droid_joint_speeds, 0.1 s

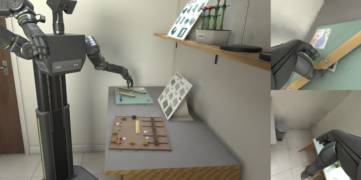R joints -2 123 23 116 -74 62 -141, 452 -305 530, 0 0 -100, 100 0 0, 81, tips 13 -10 103, 18 89 104, 3 90 105, -11 90 102, -24 88 86. L joints -46 36 68 47 47 -37 24, -91 787 57, 3 1 -100, 19 -98 0, 33, tips 13 -17 104, 20 -62 105, 5 -62 105, -8 -34 55, -18 -33 48. Torso joints 864. Base. Camera 1264 -676 657, -63 72 -30, 74 67 3

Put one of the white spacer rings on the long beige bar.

[0.00, 0.00, 0.00, 0.00, 0.00, 0.00, 0.00, 0.00, 0.000, 0.000, 0.000, 0.000, 0.000, 0.000, 0.000, 0.000, 0.000, 0.000, 0.000, 0.000, 0.000, 0.000, 0.000, -0.05, -0.03, 0.03, 0.11, -0.02, -0.06, 0.05, 0.59, 0.000, 0.000, 0.000, 0.000, 0.000, 0.000, 0.000, 0.000, 0.000, 0.000, 0.000, 0.000, 0.000, 0.000, 0.000, 0.000, 0.000, 0.000, 0.00]
